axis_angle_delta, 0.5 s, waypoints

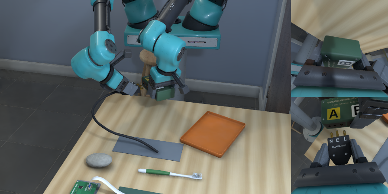R 730 -141 127, -43 62 -65, 82 57 0, 53. L 721 -21 110, -26 -14 -96, 50 -87 -1, 70. Camera 1829 20 733, -86 -8 -51, -9 100 0

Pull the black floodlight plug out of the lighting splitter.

right position: 0.1 -2.8 1.0; rotation: -0.03 -0.04 -1.00 7.7; gripper: 4.4
left position: 3.9 -1.2 -3.9; rotation: -0.07 -0.05 -1.00 7.0; gripper: 6.0
